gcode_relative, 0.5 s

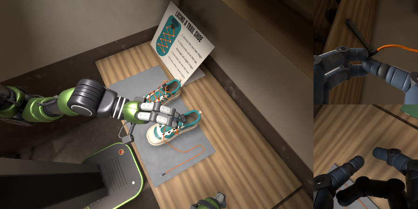R 496 -330 243, 55 -29 -78, -69 -69 -23, 0, tips 0 -11 146, 12 18 146, -12 -21 97. L 453 -67 482, 65 -67 35, 37 -12 -92, 0, tips 0 4 129, 12 -6 132, -12 -2 130. Base. Camera 361 -136 800, 19 37 -91, 89 -45 0

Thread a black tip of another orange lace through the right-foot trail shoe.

T1 G91 G1 X-0.9 Y10.8 Z-5.9 A-0.6 B0.9 C4.0 S0.0
T2 G91 G1 X-24.4 Y-66.5 Z-53.5 A-0.1 B8.9 C10.2 S0.4
T2 M100 (thumb) 0.0 3.9 2.8
T2 M100 (index) 0.0 -2.9 1.0
T2 M100 (middle) 0.0 -2.3 1.0
